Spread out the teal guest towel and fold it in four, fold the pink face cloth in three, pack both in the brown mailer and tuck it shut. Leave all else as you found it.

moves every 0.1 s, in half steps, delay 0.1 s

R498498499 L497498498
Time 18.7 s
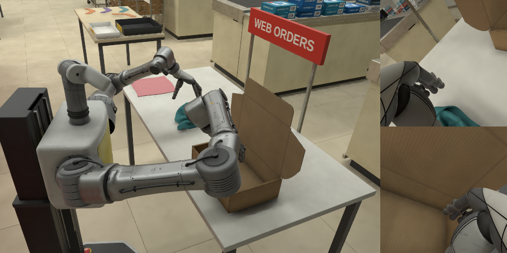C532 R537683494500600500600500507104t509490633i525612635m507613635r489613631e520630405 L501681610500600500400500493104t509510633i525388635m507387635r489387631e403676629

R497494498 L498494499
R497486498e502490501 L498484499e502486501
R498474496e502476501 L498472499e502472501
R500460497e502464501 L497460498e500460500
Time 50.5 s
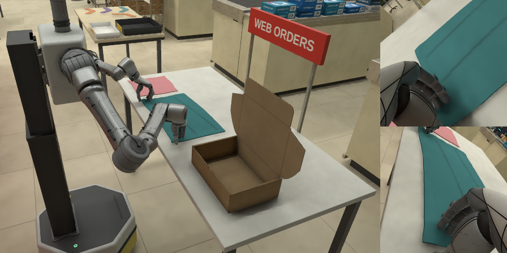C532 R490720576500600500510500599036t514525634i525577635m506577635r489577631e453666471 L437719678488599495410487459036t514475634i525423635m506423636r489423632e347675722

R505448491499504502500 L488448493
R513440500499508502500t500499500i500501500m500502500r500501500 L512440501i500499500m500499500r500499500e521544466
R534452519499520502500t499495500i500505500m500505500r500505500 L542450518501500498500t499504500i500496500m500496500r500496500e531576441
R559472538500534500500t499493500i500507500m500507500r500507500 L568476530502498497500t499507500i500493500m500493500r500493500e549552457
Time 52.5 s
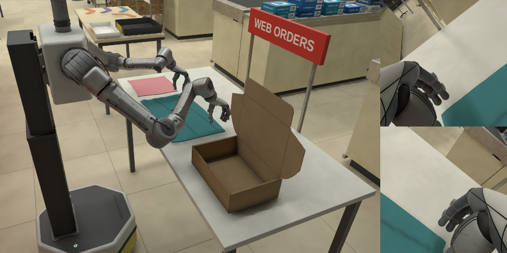C532 R541709608497600498589504545050t513518634i525584635m506584635r489584631e476678523 L493709702496600499411496455050t513482634i525416635m506416636r489416632e387677713

hold
hold
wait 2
R503508500 L503506502
R508518499 L507518511
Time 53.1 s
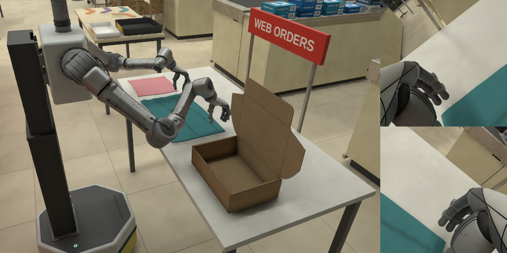C532 R541710608497600498589504545050t513518634i525584635m506584635r489584631e476678523 L493709702496600499411496455050t513482634i525416635m506416636r489416632e387677713

R518536496 L514536518
R525548497 L516550525
R521548496 L513550523
R512538497 L507540513
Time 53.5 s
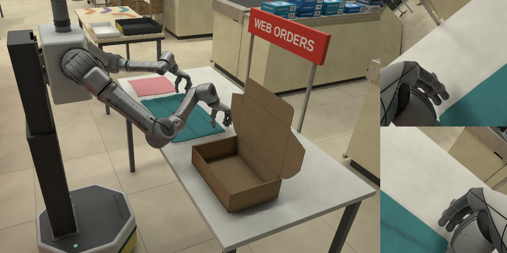C532 R546719608496600498589504545050t513518634i525584635m506584635r489584631e475680525 L496719707496600499411496455050t513482634i525416635m506416636r489416632e388678711

R504526498 L502526504
R498516499 L500514500
L497506500
hold
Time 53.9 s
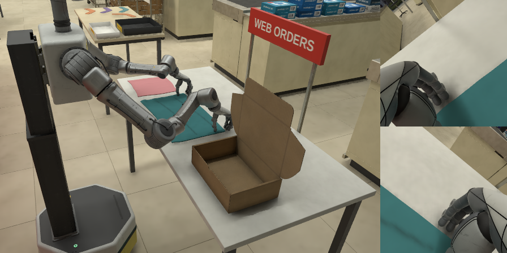C532 R547722608497600499589503545050t513518634i525584635m506584635r489584631e474681525 L497722707497600499411496455050t513482634i525416635m506416635r489416632e388679710

hold
R498506499t500502500i500499500m500499500r500498500 L497504500500500500500t500497500i500501500m500502500r500502500
Rt501505500i500496500m500496500r500495500 Lt501494500i500504500m500505500r500505500
Rm500496500r500495500 Lr500505500
Rt501505500m500496500r500495500 Lt501495500i500505500m500505500r500506500
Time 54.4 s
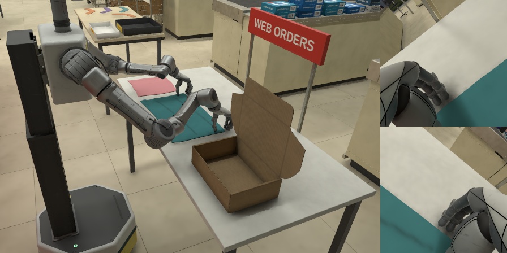C532 R547722608497600499589503545047t513519634i525583635m506582635r489581631e474681525 L497722707497600499411497455045t514480634i525418635m506419635r489419632e388680710

Rt501505500i500496500m500496500r500495500 Lt501495500i500504500m500505500r500506500
Ri500496500m500496500r500495500 Li500505500m500505500r500506500
Rm500496500r500495500 Lt501495500i500505500m500505500r500506500
Rt501505500i500496500m500496500r500495500 Lt501495500i500505500m500505500r500506500
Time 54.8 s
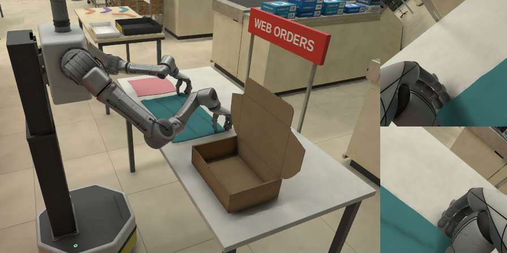C532 R547722608497600499589503545041t514521634i525580635m506576635r489575631e474681525 L497722707497600499411497455037t514477634i525422635m506426635r489426632e388679710

Ri500496500m500496500r500495500 Lt501495500i500505500m500505500r500506500
Rt501505500i500496500m500496500r500495500 L500504500t501494500i500505500m500505500r500506500
Rt501506500i500496500m500496500r500495500 Lt501494500i500505500m500505500r500506500
Rt501506500i500496500m500496500r500495500 Lt501493500i500505500m500505500r500506500
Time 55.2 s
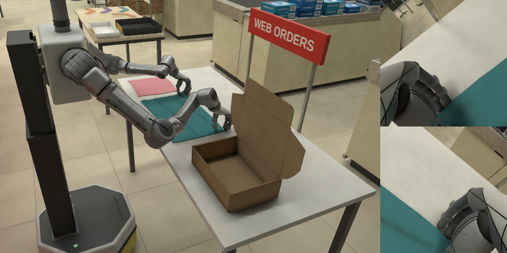C532 R547722608497600499589504545036t514522634i525577635m506572635r489568631e474681525 L497722707497600499411496455028t514474635i525428635m506432635r489434632e388679710

Rt501507500i500495500m500496500r500495500 Lt501492499i500505500m500505500r500506500
Rt500502499i500495500m500496500r500495500 Lt501492499i500505500m500505500r500506499
Ri500495500m500496500r500495500 Lt501492499i500505500m500505500r500506499
Ri500495500m500496500r500494500 Li500505500m500505500r500506500
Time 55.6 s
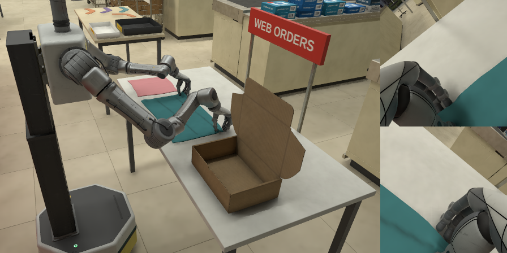C532 R547722608496600498589504545029t514523634i525572635m506567635r489562632e474681526 L497722707496600499411496455017t515469635i525434636m506438635r489442631e388679710

Ri500495500m500496500r500494500 Lt500499500i500505500m500505500
Rt500502500i500495500m500495500r500494500 Li500506500m500505500r500504500
Ri500494500m500495500r500494500 Li500506500m500506500
Ri500494500m500495500 Li500506500m500506500
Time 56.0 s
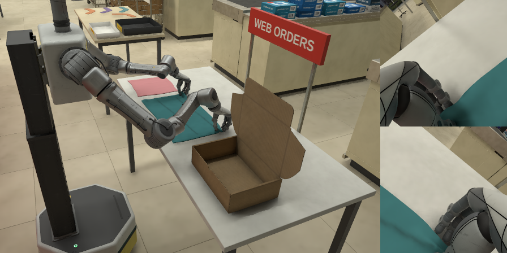C532 R547722608497600499589503545025t514523634i525568636m506561635r489555632e474681525 L497722707496600499411496455010t515468635i525441636m506444636r489447631e388679710

Ri500493500m500495500 Li499506499
Ri500493499m500495500 Lt501495499i499503499m500502499
Ri499492499m500495500 Lt502487497i498505498m500504498
Ri499493499m500495500 Lt502479495i498508497m499506497
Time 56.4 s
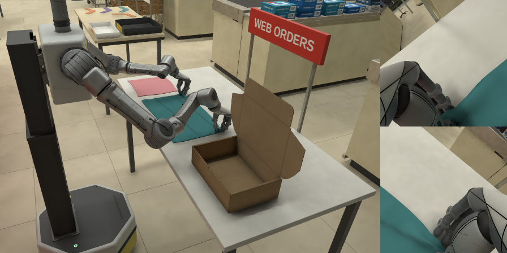C532 R547722608497600499589503545018t514523634i525560636m506555636r489551632e474681525 L497722707497600499411496455006t515468635i525446635m507447636r489448631e388679710

Ri500494500 Lt503476492i498510495m499507496
Ri500495499 Lt503476493i498510496m499508496
Rt501505500i500498499 Lt503476492i498510496
Rt502514498i498495498m500496498 Lt502477492
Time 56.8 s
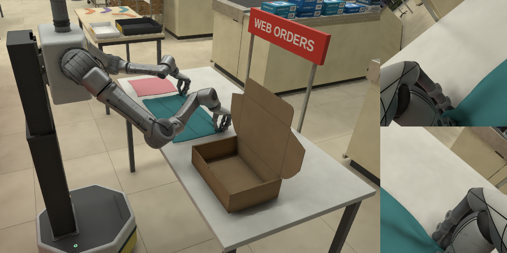C532 R547722608497600498589504545012t514524634i525552635m506552636r489551632e474681526 L497722707497600499411496455002t516466635i525447635m506447636r489448631e388679710

Rt502522496i498494498m500494497 Lt503476492
Rt503526494i498493497m499493497 Lt503476492
Rt503525493 Lt503476492i497510496
Rt502521494i499493497 Lt503476492
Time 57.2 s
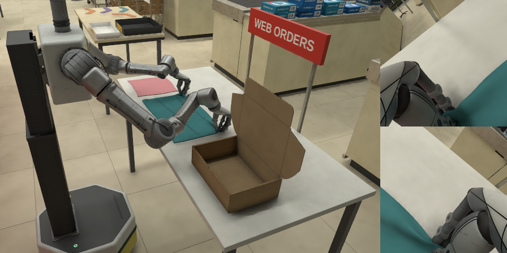C532 R547722608497600498589504545001t515532634i523548634m506550635r489551632e474681526 L497722707497600499411496455002t516465635i525448635m506447636r489448631e388679710

Rt502521494m500495497 Lt503476492
R498502499t502521494 L497502500t503476492i497511495
R498500499t502521494 L497500500t503476492
R494494495t502521494 L492494497t503475492
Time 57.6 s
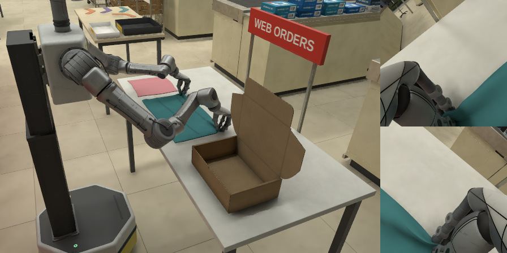C532 R547722608496600498589504545000t516533634i524548634m506550635r489551632e474681525 L497722707497600499411496455001t516465635i526448635m506447636r489448631e388679710

R486484492t502521494 L485484493t503476492
R477470487t502521493i497492496 L476470489t503476492
R473462486t502521493 L471462488t503476492
R476466489t502521493 L476466489t503476492
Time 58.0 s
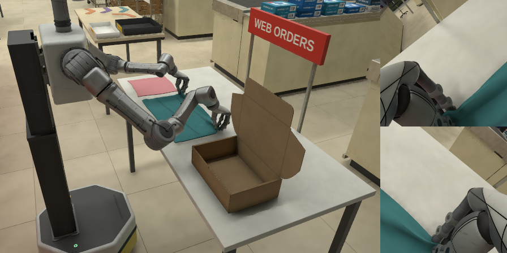C532 R543717606497600499589503545000t516534634i524549634m506551636r489551632e473681522 L493717705497600499411497455001t516465635i527448635m506447636r489448631e385679712

R483478492t502520494 L483478492t503476492
Rt502520494 L492490497t503476492
R497496498t502520494 Lt503476492
R498498499t502520494 Lt503476492
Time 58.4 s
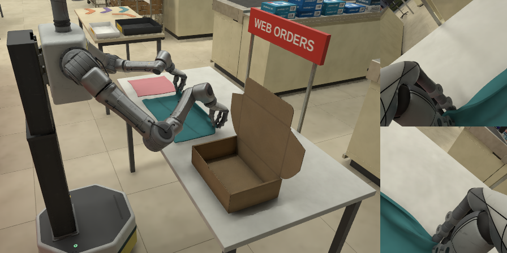C532 R541715605497600498589504545000t516534634i524550634m506551636r489551632e473681520 L491714705497600499411497455001t516465635i527448635m506447637r489448631e384679712

Rt502520493 Lt503476492
Rt502520493 Lt503476492
Rt502520493 Lt503476492
Rt502520493 L498498499t503476492
R492494497t502520493 L492494497t503476492
R482486491t502520493 L482486491t503476492e491496508
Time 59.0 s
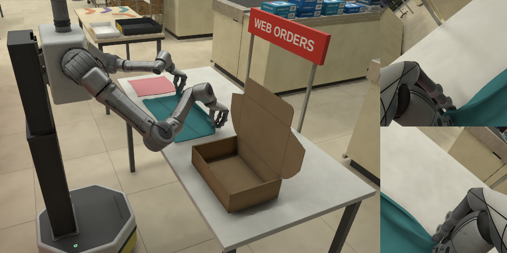C532 R541714605497600498589504545000t516535634i524550634m506551636r489551632e473681520 L491714704497600499411496455001t516464635i527448635m506447637r489448631e384679713

R464474482501500498500t502520493 L464474482501500498500t503477492e479496514
R442460473502500497500t502520493 L442460473t503477492
R427452466t502520493 L426452468501500496500t503477492
R418456462501500498500t502520493 L420454463t503476492
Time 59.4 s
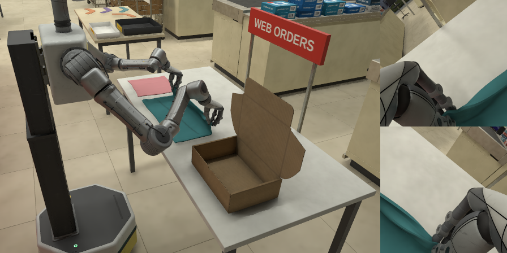C532 R530707600499600500589501545000t516535634i524550634m506552636r489551632e469682513 L481707700499600500411499455001t516464635i527448635m506447637r489448631e376679716

R417470461500502497500t502520493 L418470462501502498500t503477492
R415490459t502520493 L417490461t503477492
R415512459499500502500t502520493 L415512462t503477492
R415530459t502520493 L415530462t503477492
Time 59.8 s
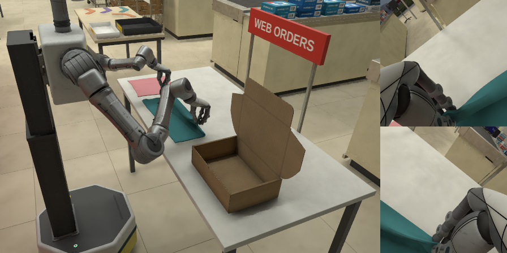C532 R514704592501600500590499544000t516535634i524550634m506552636r489551632e461686503 L464704692501600500410501456001t516464635i527448635m506447637r489448631e364682716

R421540464t502520493e444520454 L423540465t503477492e436520488
R434544471t502520493 L435544470t503477492e441518487
R450546476t502520493 L450546476t503477492e451516485
R464546482t502520493 L464548482t503477492e459516484
